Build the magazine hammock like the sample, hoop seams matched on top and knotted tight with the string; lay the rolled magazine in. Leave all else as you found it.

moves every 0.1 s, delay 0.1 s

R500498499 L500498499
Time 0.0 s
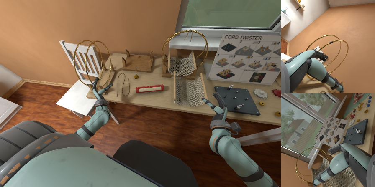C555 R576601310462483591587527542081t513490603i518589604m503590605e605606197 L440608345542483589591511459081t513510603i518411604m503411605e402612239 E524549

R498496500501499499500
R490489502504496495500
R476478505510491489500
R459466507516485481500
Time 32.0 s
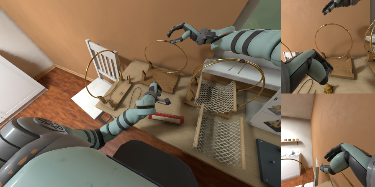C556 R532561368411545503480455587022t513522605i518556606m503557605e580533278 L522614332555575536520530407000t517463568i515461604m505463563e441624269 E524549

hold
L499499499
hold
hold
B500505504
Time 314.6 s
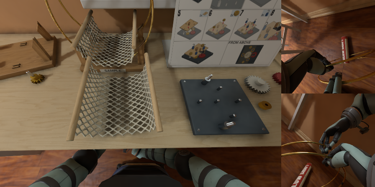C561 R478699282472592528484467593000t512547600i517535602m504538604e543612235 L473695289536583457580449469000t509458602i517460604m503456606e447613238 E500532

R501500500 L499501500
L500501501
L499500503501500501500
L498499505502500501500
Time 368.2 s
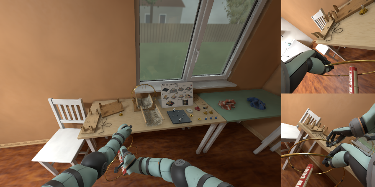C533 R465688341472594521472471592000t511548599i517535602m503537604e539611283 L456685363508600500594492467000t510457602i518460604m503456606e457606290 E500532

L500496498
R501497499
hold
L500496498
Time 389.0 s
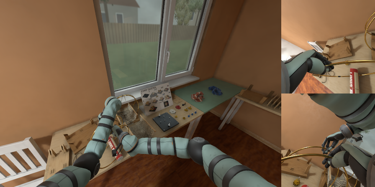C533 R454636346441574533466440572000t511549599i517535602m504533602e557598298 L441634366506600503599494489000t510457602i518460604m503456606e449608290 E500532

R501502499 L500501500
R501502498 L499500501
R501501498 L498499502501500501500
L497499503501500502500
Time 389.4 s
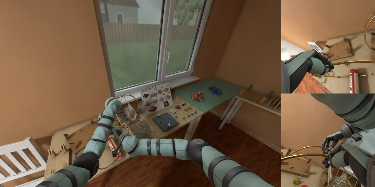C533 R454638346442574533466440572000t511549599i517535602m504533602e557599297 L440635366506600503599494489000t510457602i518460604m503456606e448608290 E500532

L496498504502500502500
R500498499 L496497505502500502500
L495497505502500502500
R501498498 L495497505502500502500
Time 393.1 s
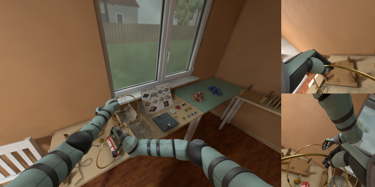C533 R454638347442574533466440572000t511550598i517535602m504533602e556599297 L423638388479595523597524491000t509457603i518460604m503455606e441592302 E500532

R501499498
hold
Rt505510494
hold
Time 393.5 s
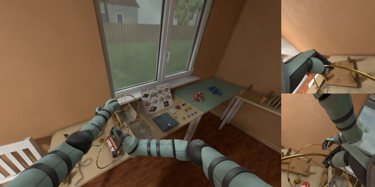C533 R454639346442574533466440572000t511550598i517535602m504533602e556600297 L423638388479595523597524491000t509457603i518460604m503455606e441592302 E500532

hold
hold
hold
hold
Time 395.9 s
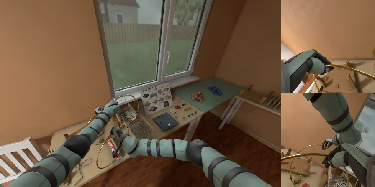C533 R454639346442574533466440572000t511550598i517535602m504533602e556600297 L422639390475592529594531484000t510457602i518460604m503456606e439595300 E500532

L498497500501501501500t502490496
L499497500502502502500i499504498
L499497501502502502500
L499498501501502501500
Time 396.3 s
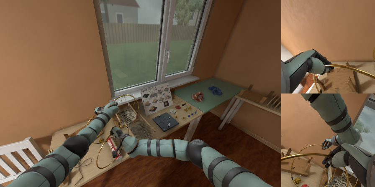C533 R454639346442574533466440572000t511550598i517535602m504533602e556599297 L421638391473591532593533482000t510457602i518460604m503456606e438595300 E500532

L499497500501502501500
L499497500501501501500
L499497500501501501500i499505498m501508496
L499497499501501501500
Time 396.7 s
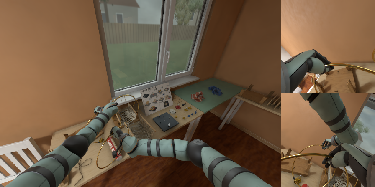C533 R454639346442574533466440572000t511550598i517535602m504533602e556600297 L420638392473590534592535481000t510457602i518460604m503456606e438595300 E500532

hold
L500498498t501490496
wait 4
L502497498
L502497497
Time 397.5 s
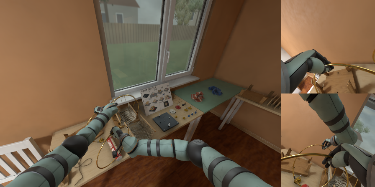C533 R454639346442574533466440572000t511550598i517535602m504533602e556600297 L419638393472590534591536480000t509457603i517460604m503456606e437595300 E500532

hold
hold
L501498498
hold
L503497496500500499500
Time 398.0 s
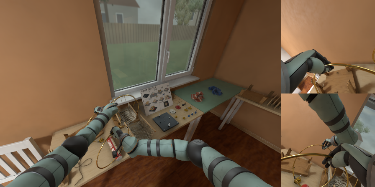C533 R454639346442574533466440572000t511550598i517535602m504533602e556600297 L420638392472590534591536480000t509457603i517460604m503456606e437596300 E500532

L505497493499500498500
L506497491498500497500
L507496491497500497500
L508496490497500497500t501490495e497503498
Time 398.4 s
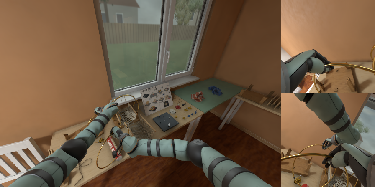C533 R454639346442574533466440572000t511550598i517535602m504533602e556600297 L422638390476591532592532479000t510457603i517460604m503456606e436598298 E500532

L508496490497500497500
L507496491498500497500
L507497492498500497500
L507497492497500498500
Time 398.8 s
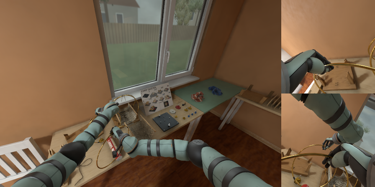C533 R454639346442574533466440572000t511550598i517535602m504533602e556600297 L425637387480594529594527478000t510457602i517460604m503456606e435601296 E500532

L506496492497500498500
L506497493498500498500
L506497493498500498500
L505497493498500498500
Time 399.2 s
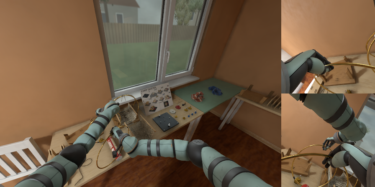C533 R454639346442574533466440572000t511550598i517535602m504533602e556600297 L427637384483595525595523477000t509457602i517460604m503456606e435603295 E500532

L505496494499501498500
L504494495499501499500
L503493495499501500500
L502492496500502500500
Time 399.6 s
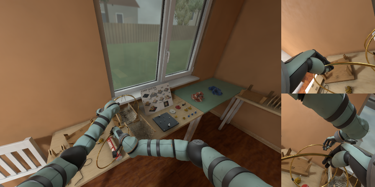C533 R454639346442574533466440572000t511550598i517535602m504533602e556600297 L429636382485596523595520476000t509457602i517460604m503456606e436604294 E500532

L501491497500503500500
L501489498501503501500
L501488497501503501500
L500488496501503501500
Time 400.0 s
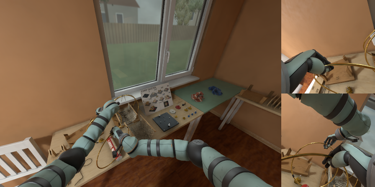C533 R454639346442574533466440572000t511550598i517535602m504533602e556600297 L429633381486596525594521472000t509457602i517460604m503456606e435606293 E500532

L500486496502503502500
L500484496503502502500
L500483496503502502500
L499483496503502503500
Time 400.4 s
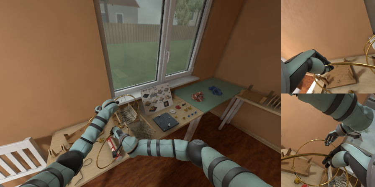C533 R454639346442574533466440572000t511550598i517535602m504533602e556600297 L429627380485595528592524469000t509457602i517460604m503456606e433607291 E500532

L499482496503502503500
L499479496503501503500t500490495e494498501
L500476497503501503500
L500475497504501503500
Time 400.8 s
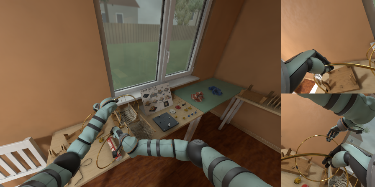C533 R454639346442574533466440572000t511550598i517535602m504533602e556599297 L428620379481593533590530468000t509457602i517460604m503456606e431608290 E500532

L500473497504500503500t500490496
L500473497504499504500
L501473497504500504500
L501474497504500503500
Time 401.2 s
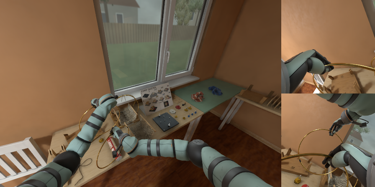C533 R454639347442574533466440572000t511550598i517535602m504533602e557599297 L428609379477589538588536470000t509457603i517460604m503456606e430607291 E500532

L500476498504500503500
L500481498e497494505
L501487498501500501500e497495504
L501492498501500501500
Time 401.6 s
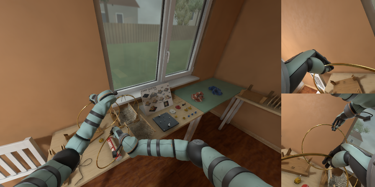C533 R454639346442574533466440572000t511550598i517535602m504533602e556599297 L427600379474587542587540471000t509457603i517460604m503456606e430605292 E500532

hold
hold
Lt500490495
hold
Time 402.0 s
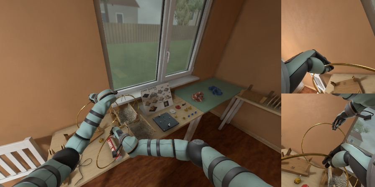C533 R454639346442574533466440572000t511550598i517535602m504533602e557599297 L427599378473586543587541471000t509457603i517460604m503456606e429605293 E500532

R502497498
R503495496
R503494496499500501500
R503493496
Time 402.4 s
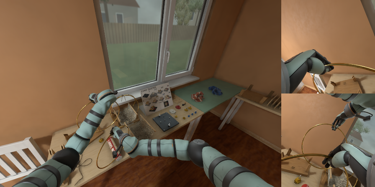C533 R454638346442574533466440572000t511550598i517535602m504533602e557599297 L427599378473586543587541471000t509457602i517460604m503456606e429605293 E500532

R504493495500500500500
R504493495
R504494494
R504495494e503496502
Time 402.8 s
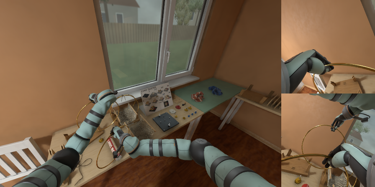C533 R456636344441574533466441573000t511550598i517535602m504533602e559599297 L427599378473586543587541471000t509457602i517460604m503456606e429605293 E500532

R505497494
R505497493
R505498493
R505497493
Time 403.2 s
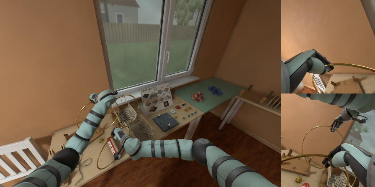C533 R457636342441574533466441573000t511550598i517535602m504533602e561599297 L427600378473586543587541471000t509457602i517460604m503456606e429605292 E500532

R505497493
R505498493
R506498492
R506498492
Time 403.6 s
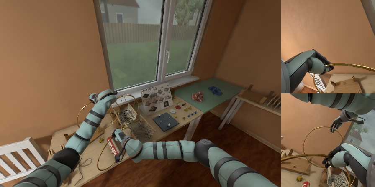C533 R459636340441574533466441573000t511550598i517535602m504533602e564599297 L427599378473586543587541471000t509457602i517460604m503456606e429605293 E500532

R506499492
R506499492
R506499492
R505499492
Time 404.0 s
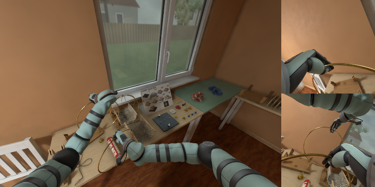C533 R461636337441574533466441573000t511550598i517535602m504533602e567601295 L427599378473586543587541471000t509457602i517460604m503456606e429605293 E500532

R505498492
R506499492e505499500
R506499492e505499500
R505499493e504501499
